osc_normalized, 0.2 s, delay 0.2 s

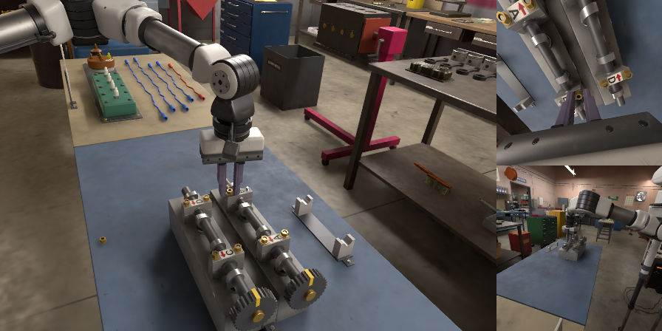R 708 -295 124, 0 1 -100, -91 42 0, 17. Base. Camera 357 -744 530, 56 64 -52, 77 -63 6

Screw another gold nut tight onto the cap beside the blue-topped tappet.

[0.000, 0.000, 0.000, 0.000, 0.000, 0.000, 0.99, 0.000, 0.000, 0.000]
